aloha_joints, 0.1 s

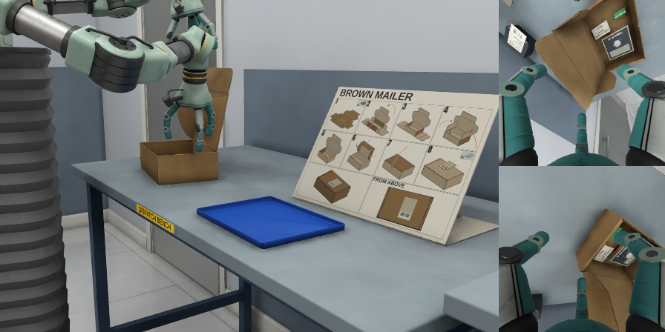R joints 59 29 -59 88 108 -112 -7, 538 -123 936, -1 24 -97, -6 97 24, 108, tips 0 -62 147, 53 31 147, -54 31 146. L joints 94 16 -75 82 122 -127 112, 597 60 1168, 26 2 -97, -96 -6 -26, 116, tips 0 66 147, 57 -33 147, -57 -33 146. Torso joints 458. Base. Camera 263 -1420 1125, 31 93 -20, 95 -32 0
[1.643, 0.276, -1.302, 1.431, 2.134, -2.218, 1.954, 0.81, 0.000, 0.066, 0.147, 0.057, -0.033, 0.147, -0.057, -0.033, 0.146, 1.028, 0.498, -1.035, 1.531, 1.878, -1.952, -0.122, 0.76, 0.000, -0.062, 0.147, 0.053, 0.031, 0.147, -0.054, 0.031, 0.146, 0.458, 0.000, 0.000, 0.000]

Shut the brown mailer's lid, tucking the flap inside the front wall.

[1.593, 0.232, -1.249, 1.309, 2.050, -2.222, 1.858, 0.81, 0.000, 0.066, 0.147, 0.058, -0.033, 0.147, -0.057, -0.033, 0.146, 0.994, 0.463, -1.037, 1.508, 1.820, -1.921, -0.134, 0.76, 0.000, -0.062, 0.146, 0.054, 0.031, 0.146, -0.054, 0.031, 0.146, 0.459, 0.000, 0.000, 0.000]
